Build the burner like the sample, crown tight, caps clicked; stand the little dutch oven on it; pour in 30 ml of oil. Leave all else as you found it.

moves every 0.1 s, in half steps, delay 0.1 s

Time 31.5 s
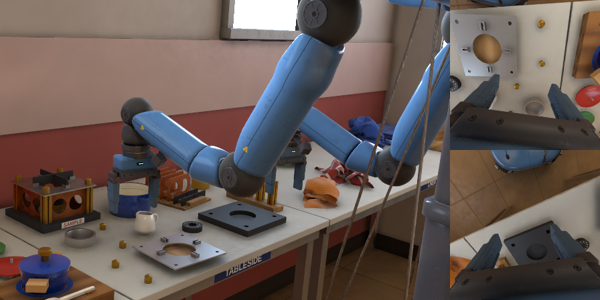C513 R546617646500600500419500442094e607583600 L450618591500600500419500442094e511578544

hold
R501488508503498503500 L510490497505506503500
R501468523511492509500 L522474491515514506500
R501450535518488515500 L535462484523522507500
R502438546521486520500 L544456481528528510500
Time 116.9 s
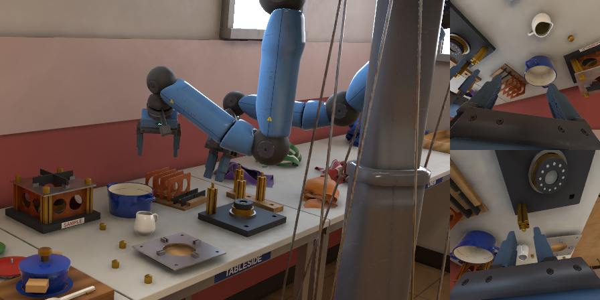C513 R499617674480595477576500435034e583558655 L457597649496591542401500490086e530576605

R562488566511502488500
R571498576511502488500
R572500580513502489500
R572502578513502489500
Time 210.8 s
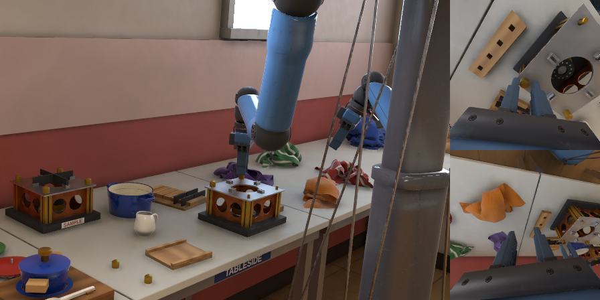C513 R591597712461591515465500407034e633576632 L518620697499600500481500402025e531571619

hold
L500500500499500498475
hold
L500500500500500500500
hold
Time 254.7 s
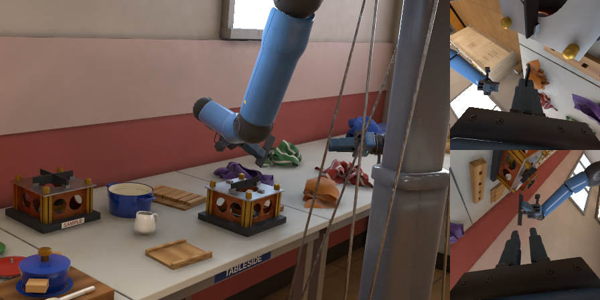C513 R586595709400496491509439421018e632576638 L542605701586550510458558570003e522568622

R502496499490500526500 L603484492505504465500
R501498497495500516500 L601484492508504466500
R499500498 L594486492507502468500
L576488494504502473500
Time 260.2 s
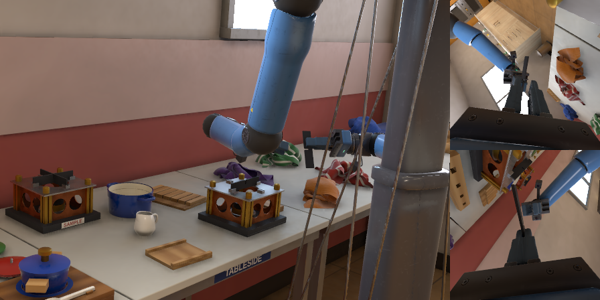C513 R566595704401511492499434425003e632576630 L548598693593531518466562571017e526573609

R479514488501502464500 L434498460495480529500
R477514488501500466500 L427496457493480530500
R477514487501500466500 L424496455493478530500
R477514487501502464500 L424498453495478529500
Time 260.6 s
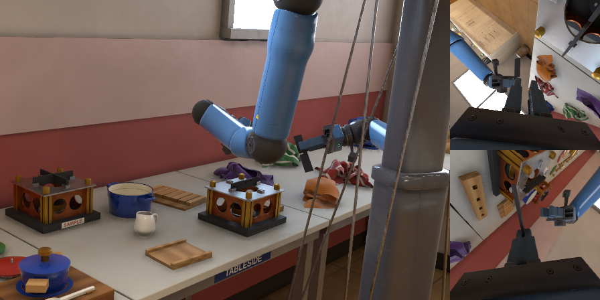C513 R561599702407537493481438424003e634576628 L532597684580552530442555560017e529575598

R477514487501502464500 L421498452495480529500
R477514487501500466500 L421496452493480530500
R475514487501500466500 L421496452493480532500
R474514485501502464500 L422496454493480532500
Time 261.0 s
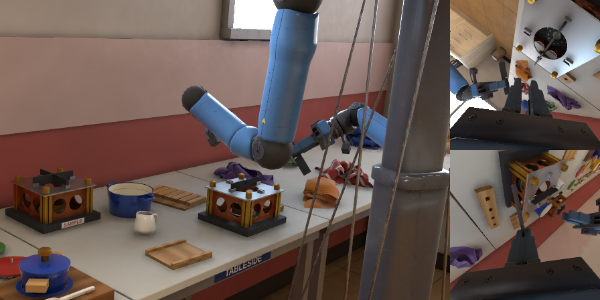C513 R555602699421561495464447423003e635576630 L515596673560570539422542546017e531576592

R474514483501502464500 L421494452493478530500
R474512483501500464500 L421494452493478530500
R471512482501500464500 L423496451493480530500
R469512483501502466500 L427498457493480530500
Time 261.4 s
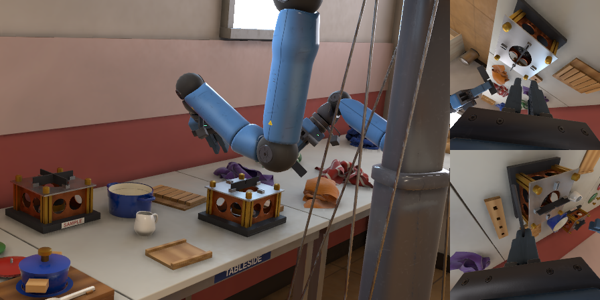C513 R548606694444583496449462423003e631576637 L495595661532584543406522528017e534576589

R467514481501502466500 L433500463495480529500
R464514480501500464500 L443502468495480529500
R461514477501500464500 L455510473495486523500
R456514474501502464500 L465516478496492514500
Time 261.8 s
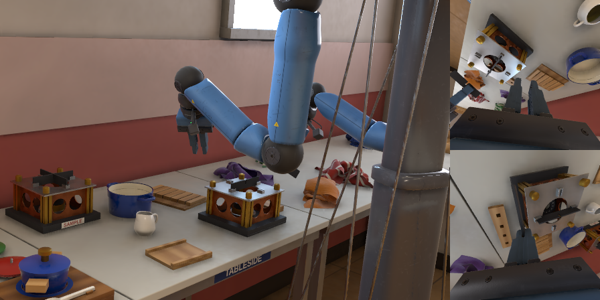C513 R540609690469595498439479423003e620575645 L483596653509590543401503514017e537576586

R448514469501502466500 L481512487498496507500
R438516465501500466500
R429518462501500470500
R424518460500500479500
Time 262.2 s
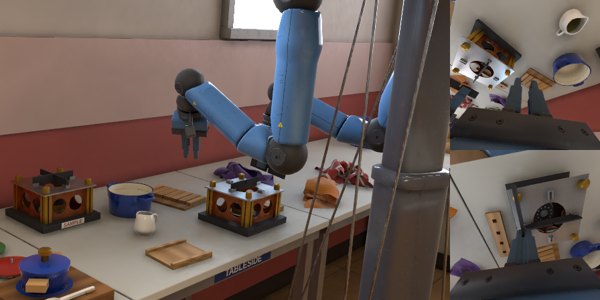C513 R529613683492600500436495424003e601570650 L480597651505591542401500512017e538576586

R436514466501500489500
R455508477501500496500
R479504488
hold
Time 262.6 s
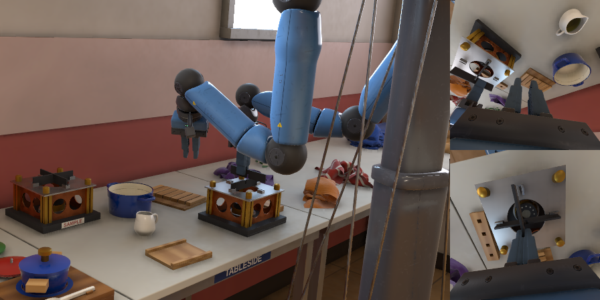C513 R516616677501600500435501424003e591566651 L480597651505591542401500512017e538576586

hold
R501498502
hold
hold
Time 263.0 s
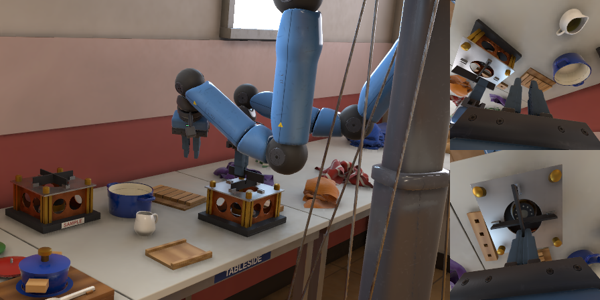C513 R516616677500600500435500424003e591566651 L480597652505591542401500512017e538576586

hold
R500498500 L500498500
hold
hold
hold
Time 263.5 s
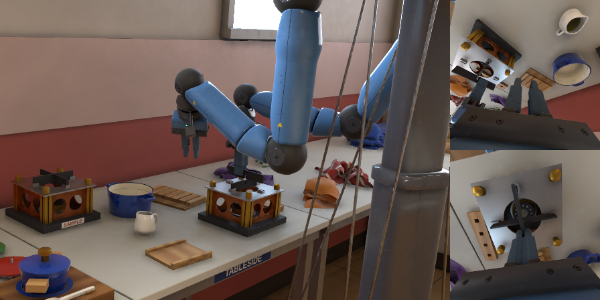C513 R516616677500600500435500424003e591566651 L480597652505591542401500512017e538576586

R500502500
R500506500
R500508500
R502508499
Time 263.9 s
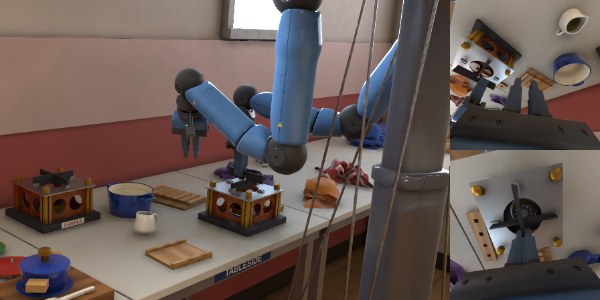C513 R516617677500600500435500424003e591566651 L480597652505591542401500512017e538576586

R502508499
R500508500
R500508500
R500508500
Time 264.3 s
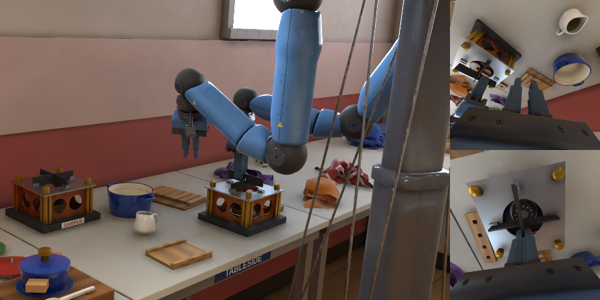C513 R516619677500600500435500424003e591566651 L480597652505591542401500512017e538576586

R500510500
R502510499
R500508500
R500508500
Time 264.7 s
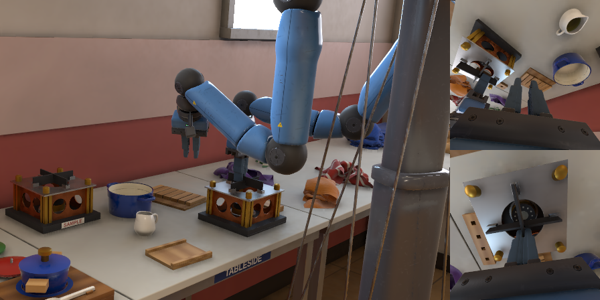C513 R516621677500600500435500424003e592566651 L480597651505591542401500512017e538576586

R500508500
R500508500
R500506500
hold
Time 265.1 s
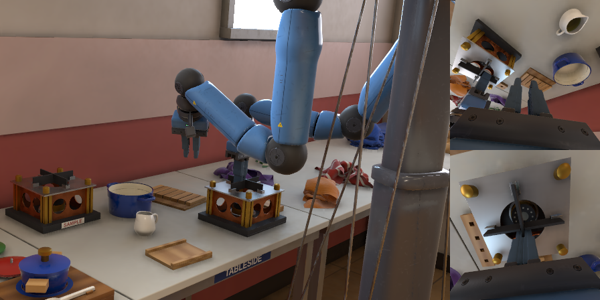C513 R516623677500600500435500424003e592566651 L480597651505591542401500512017e538576586

hold
R500500500498500501513
hold
R500502500500500500500
hold
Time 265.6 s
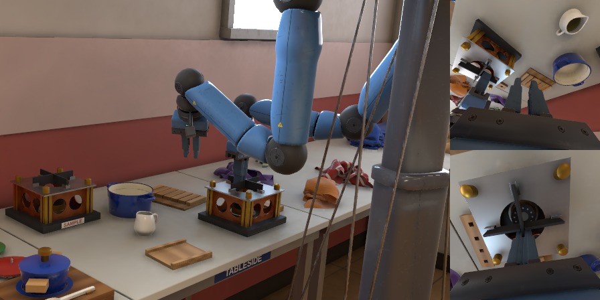C513 R516623677500600500435499424007e592566651 L480597651505591542401500512017e538576586

hold
hold
R500498500
hold
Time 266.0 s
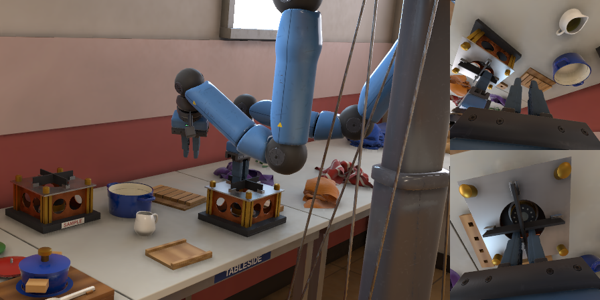C513 R516623677500600500435500424016e592566651 L480597652505591542401500512017e538576586

hold
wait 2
R500480500 L479510507497490499500
R503460501500500500504 L456524514497480497503
R515452508503500501500 L435534521494470496500
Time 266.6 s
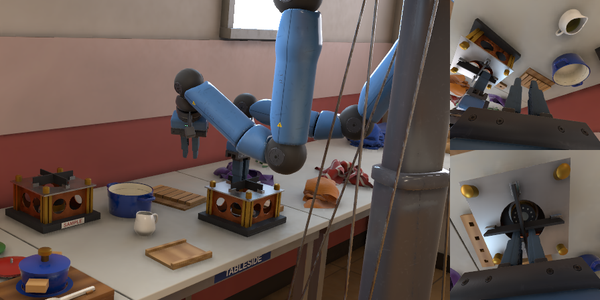C513 R516620677500600500435500424016e592566651 L477599653504591541400501507017e535576588

R534452514503500503517 L420542526492464494505
R557460526507500508500 L413546530492462494500
R578470538510500511509 L413546530491460497500
R589476540510500511500 L414544528491460497500
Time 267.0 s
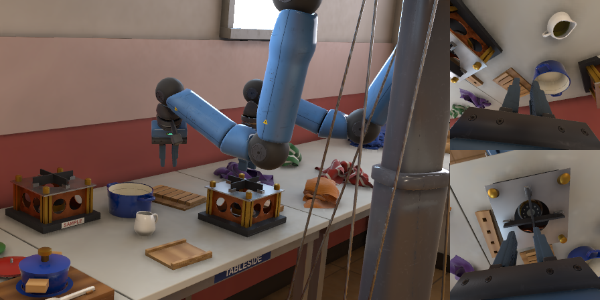C513 R525611682495600504435499424040e603571649 L459609658498593536402505480022e523575596

R591478540509500510509 L413544529492458494505
R589480540509500510500 L411546529492458494500
R587480541509500510509 L410546527490458495500
R587478541509500508500 L416548525490456495500
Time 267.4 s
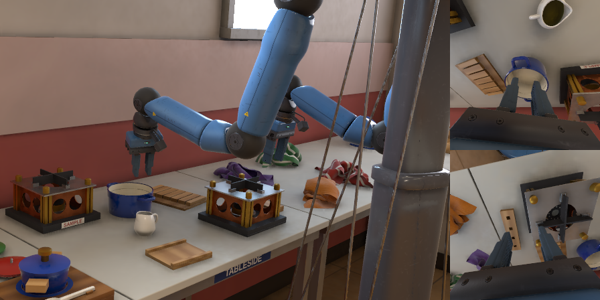C513 R548605692485598512435499424060e620575645 L437620665492596526416507446027e508570606

R587478541509500508510 L424548525491456497503
R589480540509502510500 L445542518493466498500
R589480540509500510509 L468532511497480499500
R589478540509500510500 L486518502
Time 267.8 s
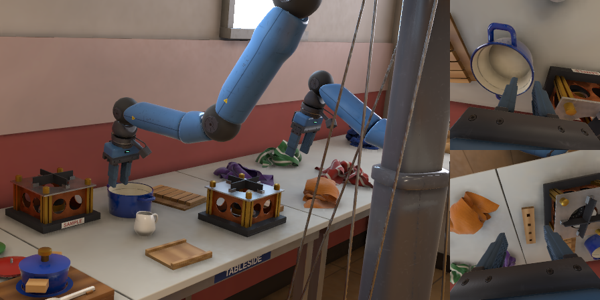C513 R565601700479596517435499424077e631576638 L425629669489598519431506428030e497563614

R589476540509500510512 L496504499
R586480539512500511500
R579486537512502511503
R560500529509502508500
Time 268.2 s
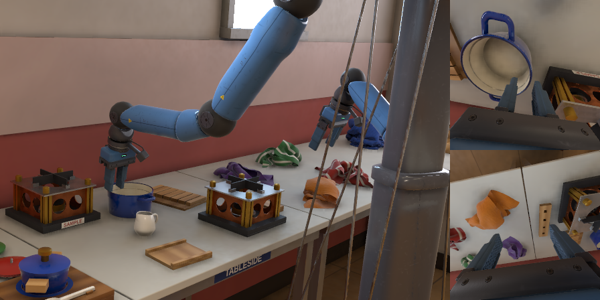C513 R586596710469592525435499424094e635576630 L424631669488597519433506426030e496563614

R538510519
R518508509
R505504503500500500500
hold
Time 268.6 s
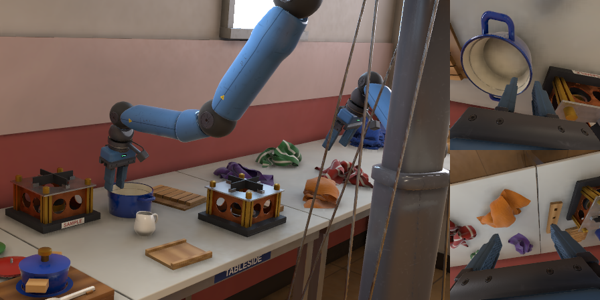C513 R591597712468591527435500424094e635576628 L424631669488597519433506426030e496563614

R500500500
L500502500
L499518498497500499500
L496532495
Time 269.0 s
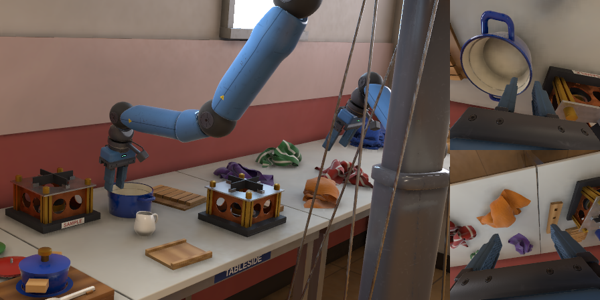C513 R591597712468591527435499424094e635576628 L424632669489598518433506426030e496562614

L497540497500498500500
L497542499
L502540499
L502532499
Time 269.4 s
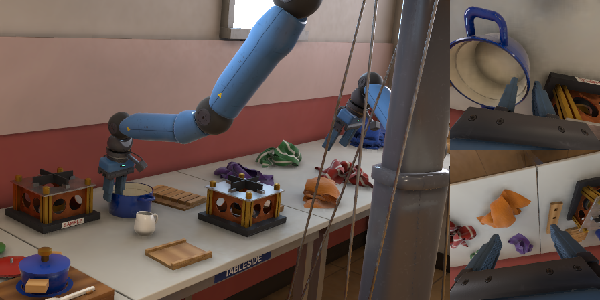C513 R591597712468591527435499424094e635576628 L423641669489598518433506426030e494561616

L500518500
hold
hold
L502500499500500500470
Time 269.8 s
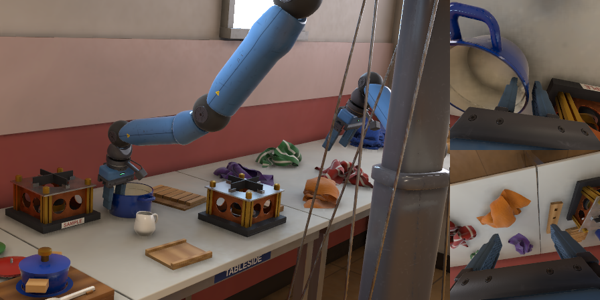C513 R591597712468591527435499424094e635576628 L423644669489598518433506426030e493560616

hold
hold
hold
hold
hold
